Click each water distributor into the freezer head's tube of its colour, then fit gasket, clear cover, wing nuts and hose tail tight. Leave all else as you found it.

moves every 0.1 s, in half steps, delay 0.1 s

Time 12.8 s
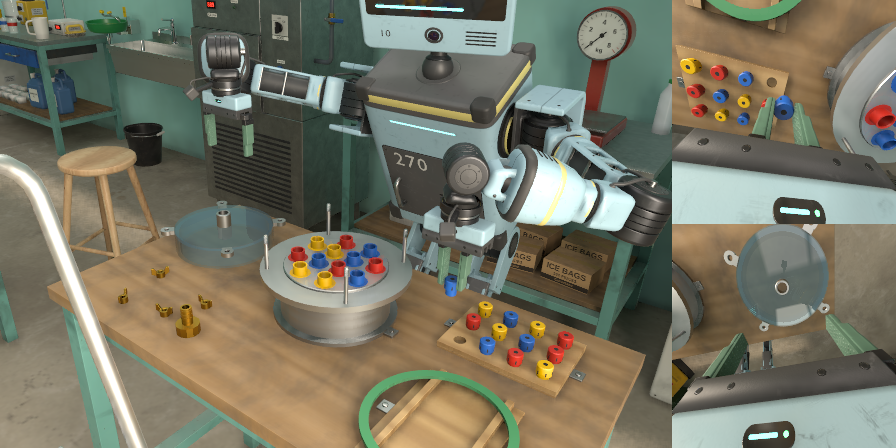C525 R435607576500600500421500561110e429579648 L547632476500600500421500561025e623598478

L437420526e435418500
L422434532e427426506
L410458538e413448510
L400480541e405470513
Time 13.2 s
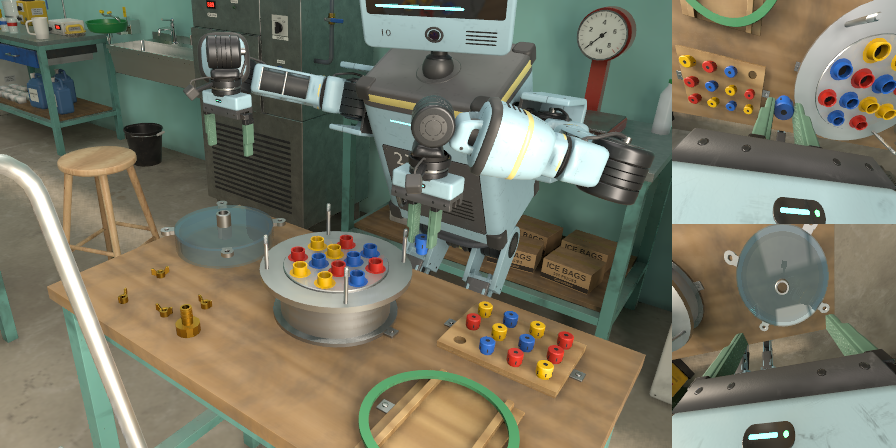C525 R435607576499600500421500561110e429579648 L532615482501600500421500561025e609580478

L398496543
L398498543
L398500543
L400502541
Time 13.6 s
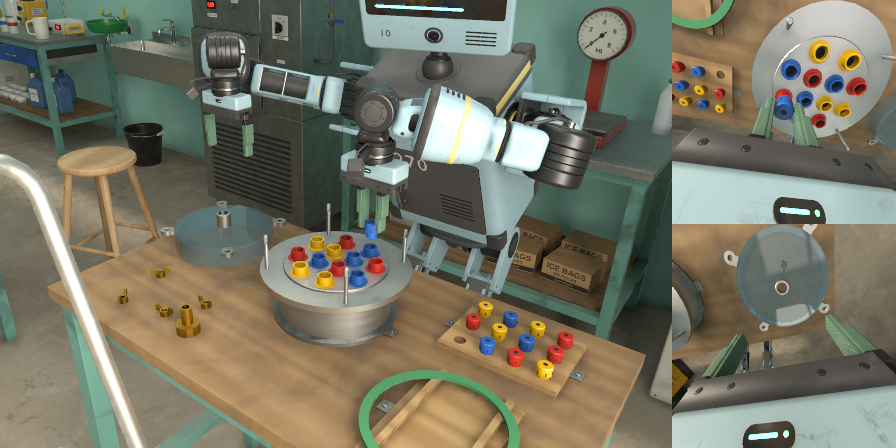C525 R435607576500600500421500561110e429579648 L510614491501600501421500561025e588576482

L405506539
L415512535
L439532526
L463550515
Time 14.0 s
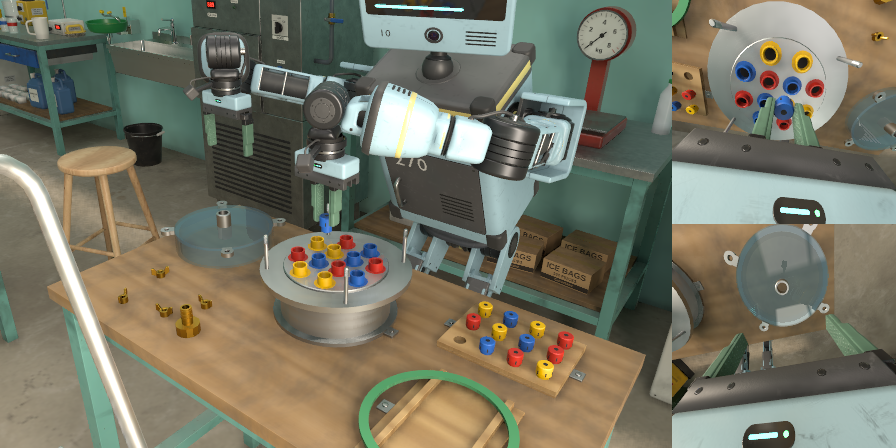C525 R435607576500600500421500561110e429579648 L491616499501600501421500561025e568576490

L486552504
L497544501
L500526500
hold
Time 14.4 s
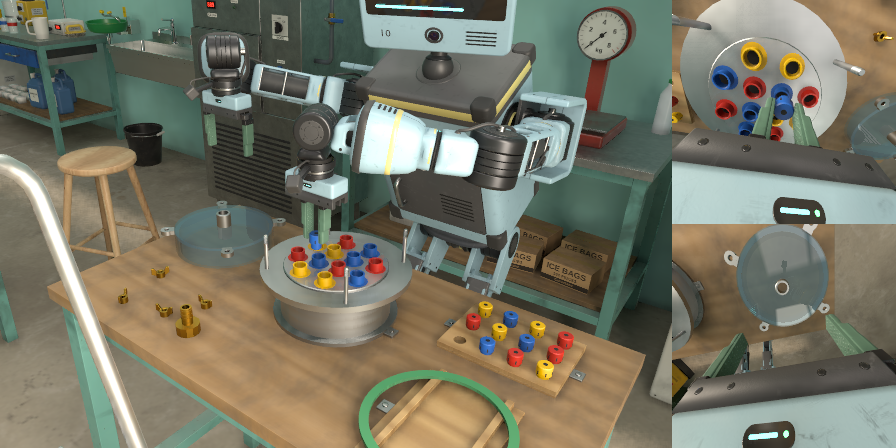C525 R435607576500600500421500561110e429579648 L488626500500600500421500561025e564581492

hold
hold
hold
L506508502
L510516503
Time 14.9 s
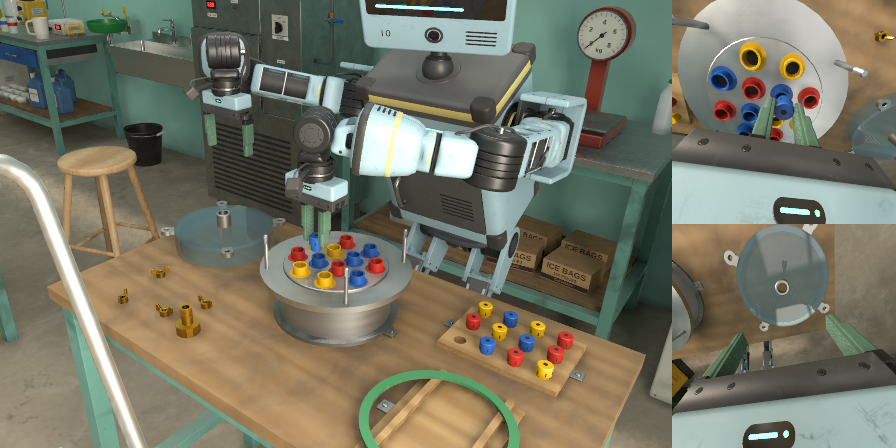C525 R435607576500600500421500561110e429579648 L488627500500600500421500561025e564581492

L508522502
L502524501
L500528500
L500532500
